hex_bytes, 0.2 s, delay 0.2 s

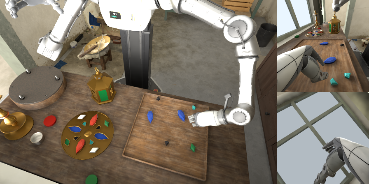R -302 216 507, 43 13 -89, -85 -28 -45, 104, tips 9 -10 133, 25 112 135, 7 113 135, -11 113 131. L 274 755 443, -9 88 46, 98 0 18, 13, tips 15 -29 134, 16 -71 135, 6 -47 80, -11 -43 71. Base. Camera 806, -2 77 63, 100 2 0

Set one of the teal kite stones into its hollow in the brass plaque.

8008008008008008000008008008008008008008008008008008008007EE8528127EE8377F6DE9800800800800800800800800800800800800800800800
